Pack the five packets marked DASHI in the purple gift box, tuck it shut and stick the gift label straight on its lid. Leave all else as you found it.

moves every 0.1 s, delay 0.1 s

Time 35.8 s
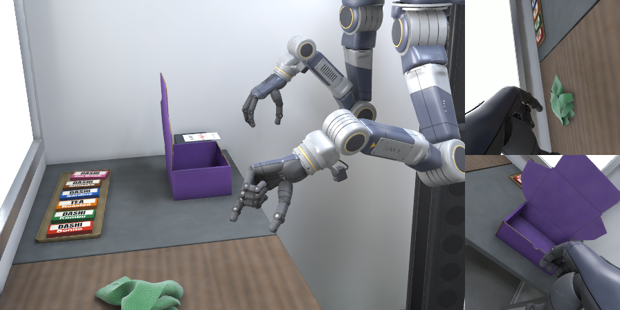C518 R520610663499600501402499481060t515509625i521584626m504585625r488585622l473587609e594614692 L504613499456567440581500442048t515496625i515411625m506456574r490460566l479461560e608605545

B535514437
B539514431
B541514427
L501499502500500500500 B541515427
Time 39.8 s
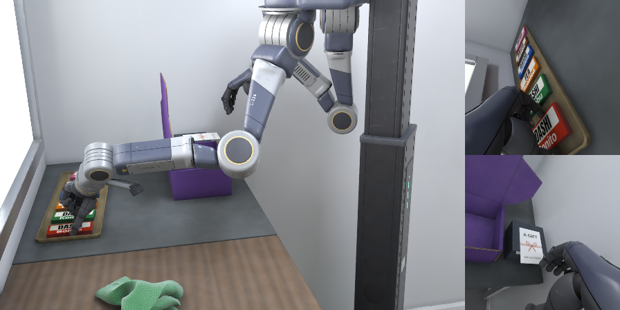C518 R503610698500600501406500535060t515509625i521584626m504585625r488585622l473587609e582614684 L401647571456589491519500402034t515489625i515425625m506456574r490460565l478461559e502598549

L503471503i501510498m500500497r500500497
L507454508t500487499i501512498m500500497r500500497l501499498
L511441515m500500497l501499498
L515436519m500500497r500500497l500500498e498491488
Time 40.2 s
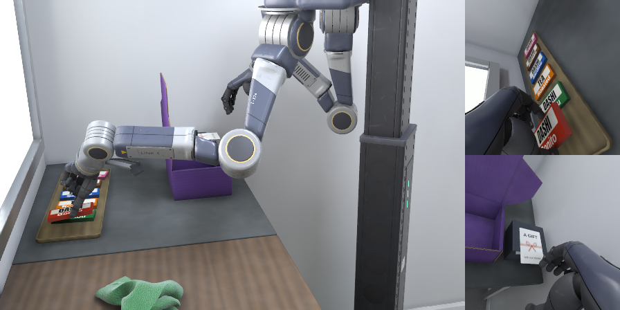C518 R503610698500600501406500535060t515509625i521584626m504585625r488585622l473587609e582614684 L403632574455589491519500402024t514483624i516433624m506456569r490460562l479460556e502596546

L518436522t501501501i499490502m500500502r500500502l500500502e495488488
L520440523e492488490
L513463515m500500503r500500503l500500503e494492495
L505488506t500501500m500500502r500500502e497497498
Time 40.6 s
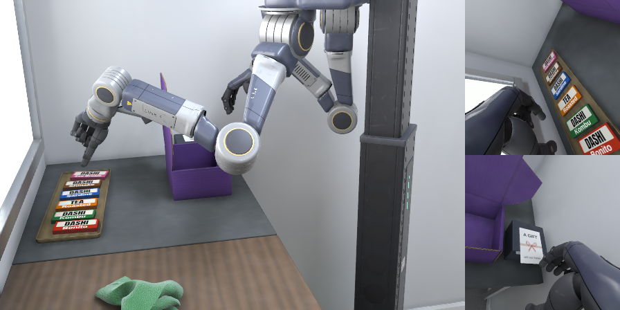C518 R503610698500600501406500535060t515509625i521584626m504585625r488585622l473587609e582614685 L410606583455589491519500402023t515480625i515427625m506456570r490460563l479460557e501592541

Lm500500504r500500502l500500502
Lr500500502
L501501500t500504500i500496500r500500502l500500501
L499509497t500513500i500488500
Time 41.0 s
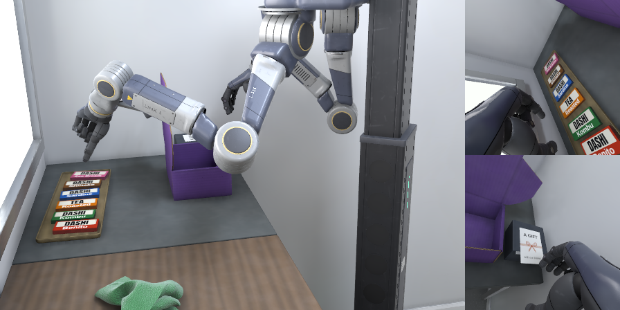C518 R503610698500600501406500535060t515509625i521584626m504585625r488585622l473587609e582614685 L410605584455589491519500402024t515480625i515426626m506457574r490460565l478460559e500591541

L496521494500501502500t500515500i500486500
L492536489499503505500l501501501
L489546486499504507500
L488551485499504508500
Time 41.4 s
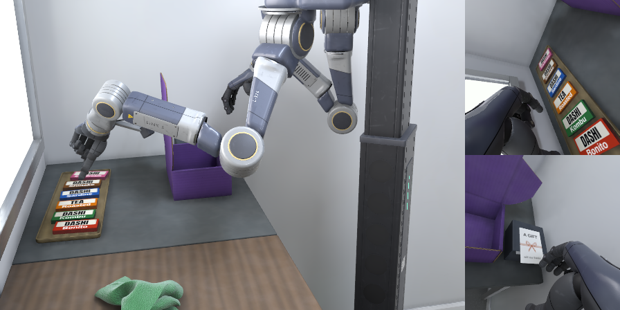C518 R503610698500600501406500535060t515509625i521584626m504585625r488585622l473587609e582614685 L407617580451587492516500401046t515495625i515412626m506456574r490460566l479461560e503594543

L490550486498504508500e509510509
L494540491498503506500
L497530495499502504500
L499523498
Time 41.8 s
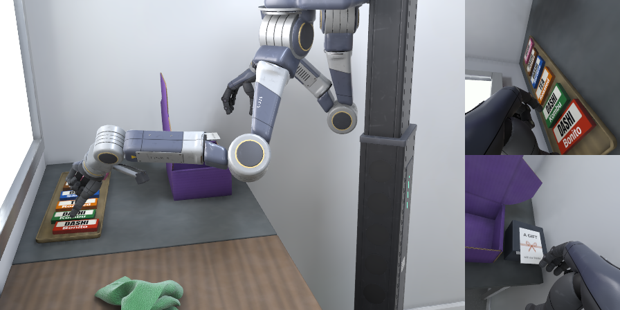C518 R503610698500600501406500535060t515509625i521584626m504585625r488585622l473587609e582614685 L402637575443582493511500401047t515496625i515411626m506456574r490460566l479461560e507599547

L501516500
L501507500
L501501500
hold
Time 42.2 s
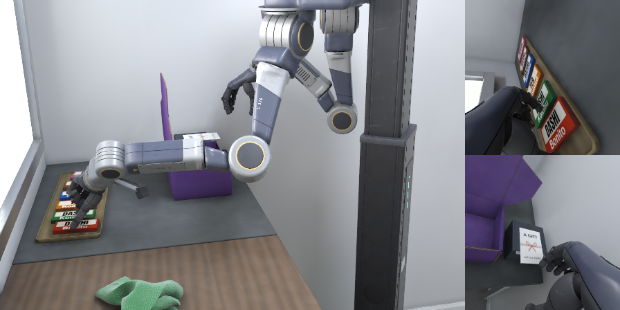C518 R503610698500600501406500535060t515509625i521584626m504585625r488585622l473587609e582614685 L402643574442581493511500401047t515496625i515411626m506456574r490460566l479461560e507601549

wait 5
L502498496496501500500
L503499493493501500500
L502502495495500500500
L502505497
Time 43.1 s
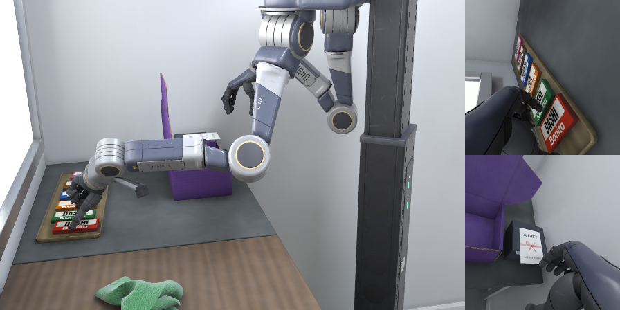C518 R503610698500600501406500535060t515509625i521584626m504585625r488585622l473587609e582614685 L402643573442581490510494401047t515496625i515411626m506456574r490460566l479461560e507600549

L502503494
L502499490
L502495492
L502492498
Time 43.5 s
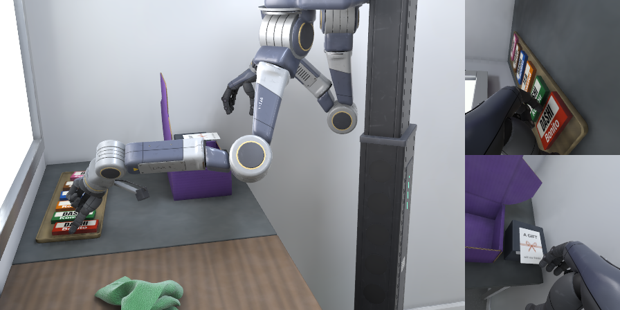C518 R503610698500600501406500535060t515509625i521584626m504585625r488585622l473587609e582614685 L402644570442581488510493401048t515496625i515411626m506456574r490460566l479461560e508600548

L500494506504500500500
L499499510507500501500
L500501508505500501500
hold
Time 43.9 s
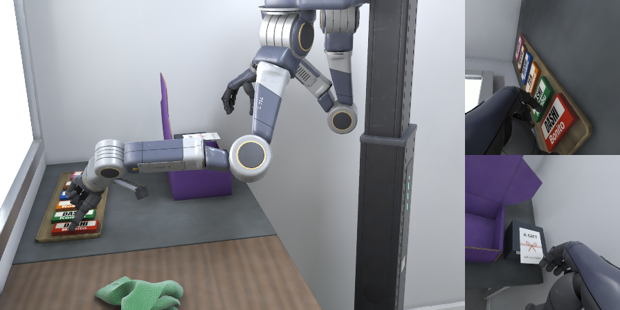C518 R503610698500600501406500535060t515509625i521584626m504585625r488585622l473587609e582614685 L402643571442581493510499401047t515496625i515411626m506456574r490460566l479461560e508600549

hold
hold
L501502501t500496500i500504500
L501505501
L501506501500499500500t500496500i500504500
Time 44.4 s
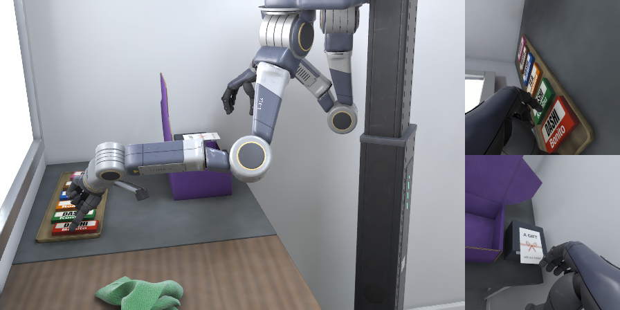C518 R503610698500600501406500535060t515509625i521584626m504585625r488585622l473587609e582614685 L402643572441581494510500401047t515495625i515412626m506456574r490460566l479461560e508601549

L501506501t500496500i500503500
L501505501500500500500t500499500i500501500
L501504500t500495500i500505500m500500498r500500499l500500499
Lt500501500i500501500m500500499r500499500
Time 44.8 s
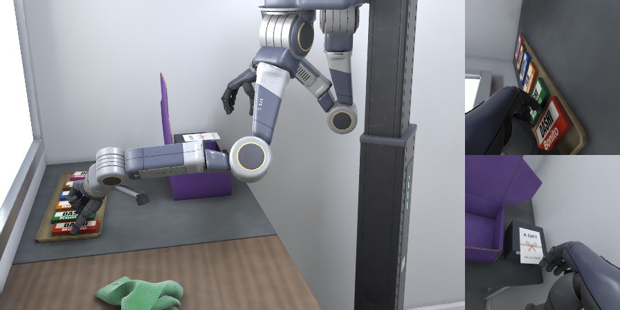C518 R503610698500600501406500535060t515509625i521584626m504585625r488585622l473587609e582614685 L402646572442581494511500401040t515491625i515416626m506456574r490460566l479461560e508601550

L502500500t500495500i500505500r500500499
Lt500500499i500499500m500500501r500500501
Lt500499500
Lt500501500l500500501
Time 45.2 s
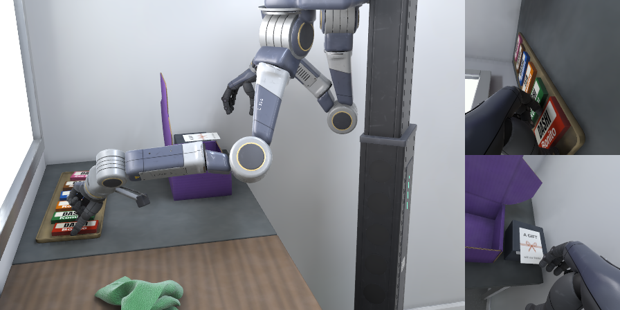C518 R503610698500600501406500535060t515509625i521584626m504585625r488585622l473587609e582614685 L402647572442581494511500401035t515488624i515420626m506457574r490460566l479461559e508601550

Lt500496500i500505500
Lt500495500i500504500
L501499501t500495500i500505500r500500499
Lt500499500i500502500
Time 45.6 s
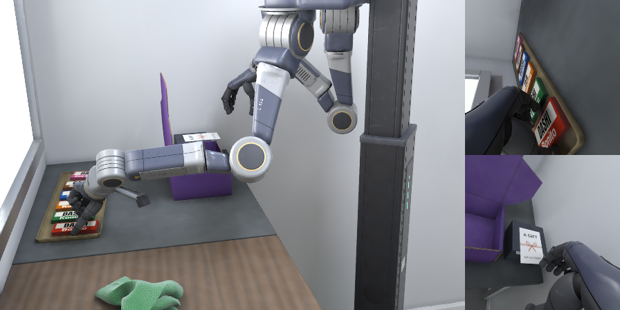C518 R503610698500600501406500535060t515509625i521584626m504585625r488585622l473587609e582614685 L402647572442581494511500401032t515486624i515421626m506456574r490460567l479461560e508601550

Lt500496500i500506499m500500499l500500499
Lt500491499i501510498m500500497r500500497l501500497
Lt501488498i501512498
Li501510499m500500497r500500497
